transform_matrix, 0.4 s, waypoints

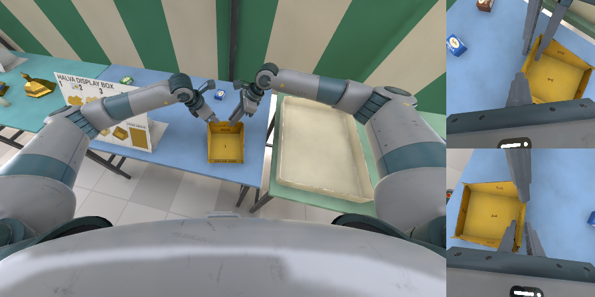R 596 -46 97, 1 42 -91, 100 -2 1, 22. L 593 28 105, 25 -39 -89, -85 -53 -1, 0. Base. Head -1 59. Camera 121 -1 645, 51 0 -86, -1 -100 0
right matrix: 0.011 1.000 0.014 0.596 0.905 -0.016 0.424 -0.046 0.424 0.008 -0.905 0.097; gripper: 0.022
left matrix: 0.470 -0.846 0.252 0.593 -0.751 -0.533 -0.391 0.028 0.465 -0.005 -0.885 0.105; gripper: 0.000
base: 0.000 0.000 0.000
head: -0.009 1.036

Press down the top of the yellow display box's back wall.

right matrix: 0.230 0.970 0.072 0.575 0.872 -0.239 0.428 -0.076 0.433 -0.036 -0.901 0.117; gripper: 0.014
left matrix: 0.477 -0.845 0.240 0.592 -0.752 -0.534 -0.387 0.027 0.455 0.004 -0.890 0.095
